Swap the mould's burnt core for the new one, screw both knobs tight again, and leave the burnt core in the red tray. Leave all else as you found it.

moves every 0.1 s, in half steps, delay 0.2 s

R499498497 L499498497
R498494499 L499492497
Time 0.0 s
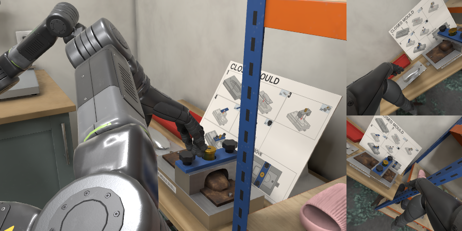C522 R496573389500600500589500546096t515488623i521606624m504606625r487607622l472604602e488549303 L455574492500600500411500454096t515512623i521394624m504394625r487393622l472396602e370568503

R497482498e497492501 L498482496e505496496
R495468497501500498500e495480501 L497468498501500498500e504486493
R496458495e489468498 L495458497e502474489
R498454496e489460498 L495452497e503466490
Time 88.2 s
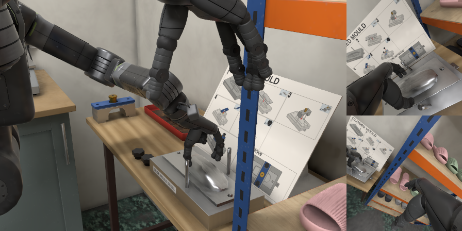C522 R509529349500600500592500539096t515488623i521606624m504606625r487607622l472604602e448518282 L520606449499600499412499452069t515495624i524412626m507412625r490458558l478459552e452560503

L451476588500526500500i500492500m500492500l501501504
L443496595500532500500i500497500
L443504595500534500500
L444504593499532502500m500501500
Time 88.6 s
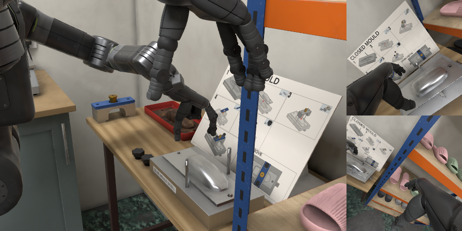C522 R509529349500600500592500539096t515488623i521606624m504606625r487607622l472604602e449518282 L515594457500600499408500460083t515501624i524403626m507404625r490460565l479461558e445554517

L444504593499532502500e392458578
L444504593500532500500e389450570
L444504593500532500500
L444504596500532500500
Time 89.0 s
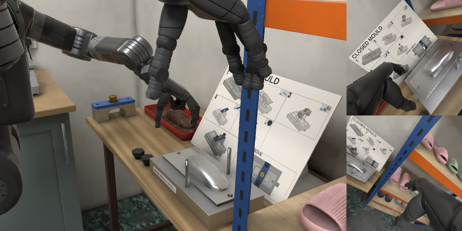C522 R509529349500600500592500540096t515488623i521606624m504606625r487607622l472604602e448518282 L501595479499600499401499485087t515504624i524402626m507403625r490460566l479461559e424548535

L444502596500534500500
L444504596500534500500
L444504593499532502500
L446504595499532502500
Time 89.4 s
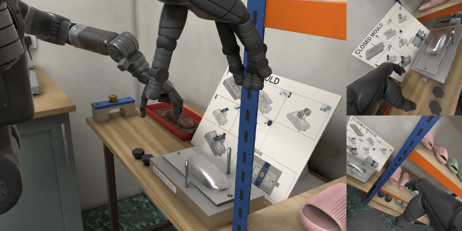C522 R509529349500600500592500539096t515488623i521606624m504606625r487607622l472604602e448518282 L490596498499600500400499509087t515504624i524402626m507403625r490460566l479461559e401538545

L446504595500534500500
L446506595500534500500
L446506595500534500500
L446504595500534500500
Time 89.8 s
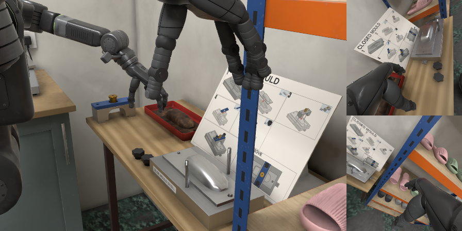C522 R509529349500600500592500539096t515488623i521606624m504606625r487607622l472604602e448518282 L478597518499600500405499532087t515504624i524402626m507403625r490460566l479461559e384528547

L445504592500534500500
L445504592500534500500
L445504592500534500500
L446504595500534500500
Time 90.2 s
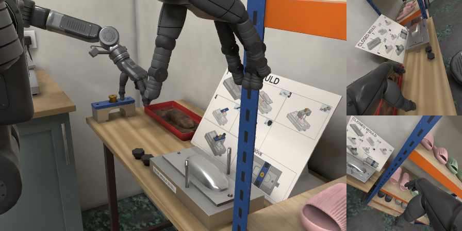C522 R509529349500600500592500540096t515488623i521606624m504606625r487607622l472604602e448518282 L466598537499600500415499553087t515504624i524402626m507403625r490460566l479461559e375524546

L446504595500534500500
L447504593500534500500
L448504592502532501500e532512505
L452504584502530501500e541514507
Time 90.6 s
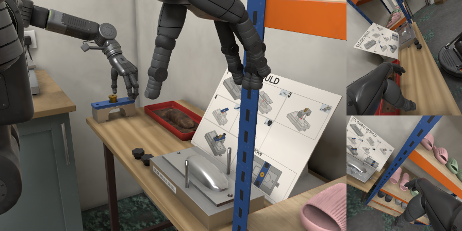C522 R509529349500600500592500540096t515488623i521606624m504606625r487607622l472604602e448518282 L454599557500600500430500572087t515504624i524402626m507403625r490460566l479461559e375525546

L460504570502526501500e543516506
L472502552500520503500
L486500527
L497500510502504501500
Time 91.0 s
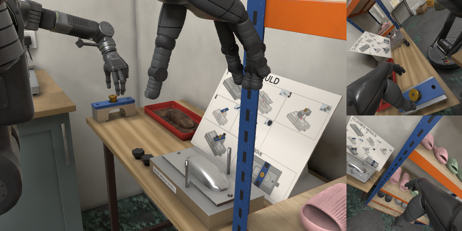C522 R509529349500600500592500539096t515488623i521606624m504606625r487607622l472604602e448518282 L444600574501600500447501585087t515504624i524402626m507403625r490460566l479461559e382528547

hold
hold
hold
hold
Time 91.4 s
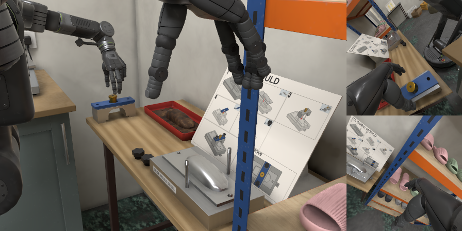C522 R509529349500600500592500539096t515488623i521606624m504606625r487607622l472604602e448518282 L442600578500600500451500587087t515504624i524402626m507403625r490460566l479461559e386529547

L504500498
hold
L502500497
hold
hold
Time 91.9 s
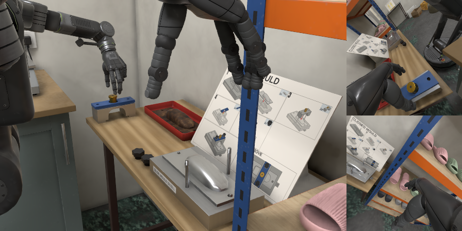C522 R509529349500600500592500539096t515488623i521606624m504606625r487607622l472604602e448518282 L442600577500600500451500587087t515504624i524402626m507403625r490460566l479461559e386529547

hold
L503520500
L503542500t500496500i500502500m500503500
L501556498t500494500i500504500m500505500
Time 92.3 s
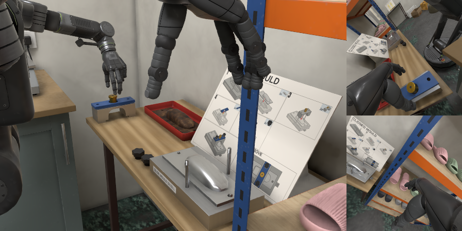C522 R509529349500600500592500540096t515488623i521606624m504606625r487607622l472604602e448518282 L442600577500600500451500587087t515504624i524402626m507403625r490460566l479461559e385529547

L500556500
L502552501t500495500i500503500m500505500
L503546500t500494500i500503500m500505500
L501528498i500503500m500505500
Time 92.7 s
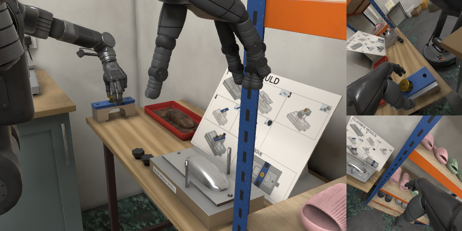C522 R509529349500600500592500540096t515488623i521606624m504606625r487607622l472604602e448518282 L442612577500600500451500587077t515498624i524406626m507407625r490460566l479461559e389534546

L500508500t500495500i500503500m500505500
Lt499500500i500503500m500505500
Li500503500m499500500
Lt500501500i500503500
Li500503500m500499500
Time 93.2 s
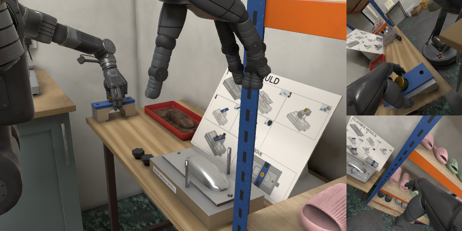C522 R509529349500600500592500539096t515488623i521606624m504606625r487607622l472604602e448518282 L442617577500600500451500587069t515495624i524411626m507412625r490460566l479461559e392538545

Li500504500
Lt500490500i500503500m500505499
Lt501470497i499513500m500514498r500500498l500499498
Lt503452489i498522498m499523495r500500497l500500497
Lt504449486i498526497m499525494
Lt505448484i498528495m499527493r500500497l501500498
Lr500500497l501499498
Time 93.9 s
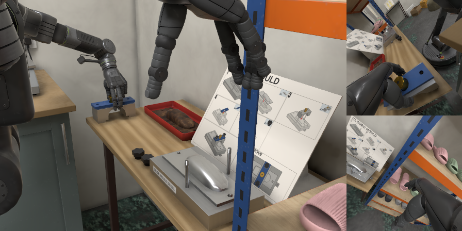C522 R509529349500600500592500540096t515488623i521606624m504606625r487607622l472604602e448518282 L442617577500600500451500587064t515492624i523413626m506413625r490460563l479461557e392537545

Ll501499498
L503498500r500500497l500500498
Ll500500498
Lr499499497l500500498
hold
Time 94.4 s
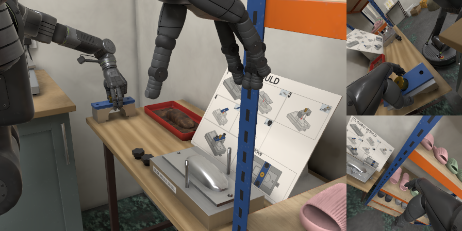C522 R509529349500600500592500540096t515488623i521606624m504606625r487607622l472604602e448518282 L442617577500600500451500587063t515492625i523414625m506413625r491460560l479460554e392537545

hold
L503488500r500499499l500499499
L504476498
L510460487
L519444472t504448484r500499499l500499499
L536444442
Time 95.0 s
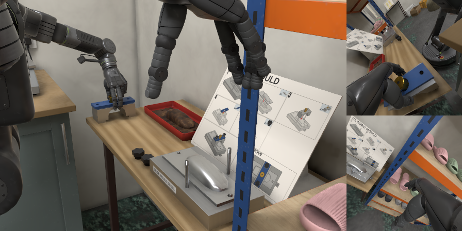C522 R509529350500600500592500539096t515488623i521606624m504606625r487607622l472604602e448518282 L442616577499600500451499587063t515492625i523414626m506414625r490459557l479459552e391537545

L548444416e466462504
L557452402t504447483i499526496r500499499
L560458402
L560468402
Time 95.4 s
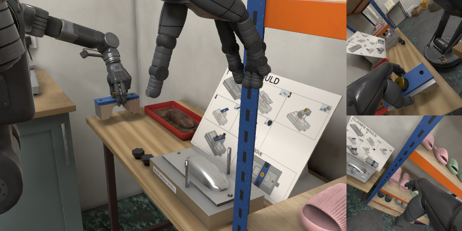C522 R509529350500600500592500539096t515488623i521606624m504606625r487607622l472604602e448518282 L448609567500600500451499587063t516492625i523414625m506414625r490458556l478458551e385531546

L560466402
L560464402
L559464399
L559466399e532506502
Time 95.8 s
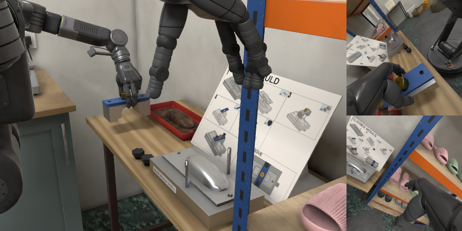C522 R509529350500600500592500539096t515488623i521606624m504606625r487607622l472604602e448518282 L460603547499600500451499587063t515492625i524414626m506414625r490457556l478458551e384529546

L558466401e542504502
L558466401e546506500
L558464401e552508498
L557466402e562508496
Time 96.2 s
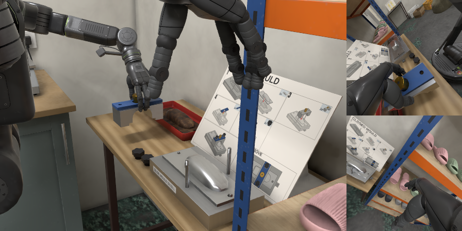C522 R509529350500600500592500540096t515488623i521606624m504606625r487607622l472604602e448518282 L473599527499600500451499587063t515492625i524414626m506414625r490457556l478458551e390531547

L558466401e569506493
L558466401e571506490
L557466402e578504485
L557466402e582502480
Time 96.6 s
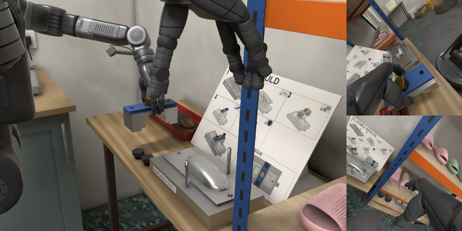C522 R509529350500600500592500539096t515488623i521606624m504606625r487607622l472604602e448518282 L485595507499600500451499587063t515492625i524414626m506414625r490457556l478458551e402533546

L558466401e587502474
L558466401e589500468
L556466404e584500464
L556466404e587498457
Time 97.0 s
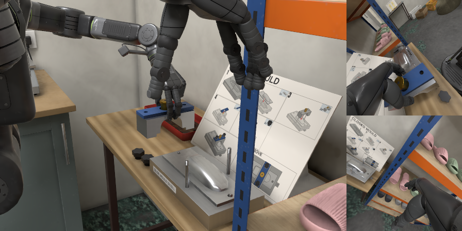C522 R510529349500600500592500540096t515488623i521606624m504606625r487607622l472604602e448518282 L497590486499600500451499587063t515492625i524414626m506414625r490457556l478458551e419534542

L557466402e587494451
L556466404e587488444
L553468404e581492439
L548474413e574490439
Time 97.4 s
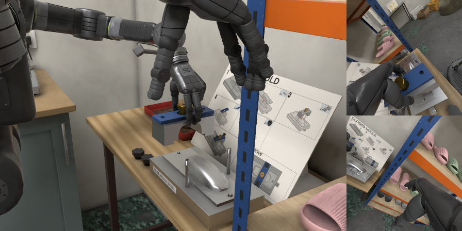C522 R510529349500600500592500539096t515488623i521606624m504606625r487607622l472604602e448518282 L508587468499600500451499587063t515492625i524414626m506414625r490457556l478458551e437535533

L542480424e561494441
L531492445e543498455
L517500465498502499500e528502468
L507500488e512502484
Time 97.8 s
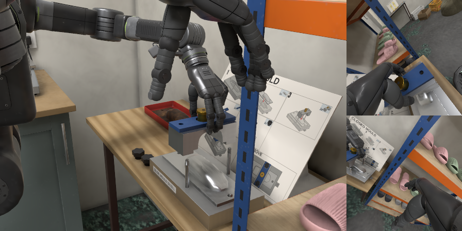C522 R510529349500600500592500539096t515488623i521606624m504606625r487607622l472604602e448518282 L520583447499600501451499587063t515492625i524414626m506414625r490457556l478458551e452534521

Le505498494
hold
hold
hold
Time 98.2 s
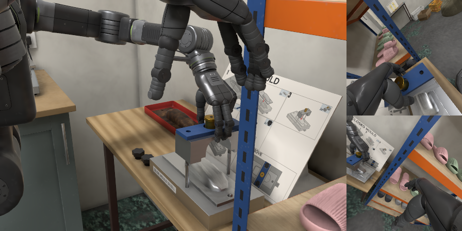C522 R510529349500600500592500539096t515488623i521606624m504606625r487607622l472604602e449518282 L523585442499600500452500588063t515492625i524414626m506414625r490457556l478458551e455535516

hold
L494486501
L492484501
hold
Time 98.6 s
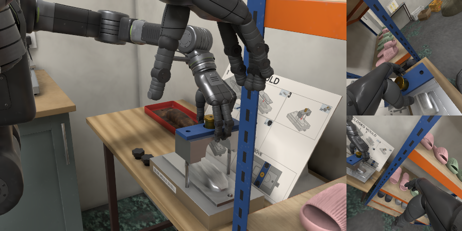C522 R510529349500600500592500540096t515488623i521606624m504606625r487607622l472604602e448518282 L523585443500600500452500588063t515492625i524414626m506414625r490457556l478458551e455535516

hold
hold
L499496502503500500500
L500506500504500498500
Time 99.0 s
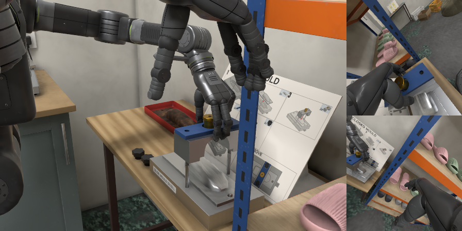C522 R510529349500600500592500539096t515488623i521606624m504606625r487607622l472604602e448518282 L523585443500600500452500588063t515492625i524414626m506414625r490457556l478458551e455535517

L498512499
L497508500
L497498500
hold
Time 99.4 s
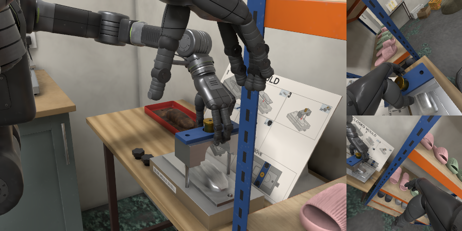C522 R510529349500600500592500540096t515488623i521606624m504606625r487607622l472604602e448518282 L523588443500600502452498587063t516492625i524414626m506414625r490457556l478458551e455536516

hold
hold
L497506500
L497528500
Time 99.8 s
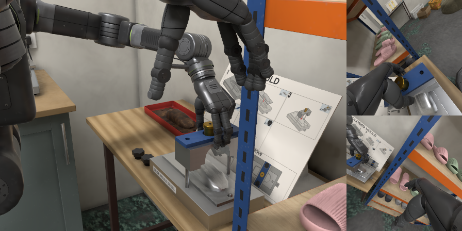C522 R510529349500600500592500540096t515488623i521606624m504606625r487607622l472604602e448518282 L523590443500600502452498587063t515492625i524414626m506414625r490457556l478458551e455537516

L496546502e499522492
L497544500e500522490
L497542500e497524490
L497534500e500520490
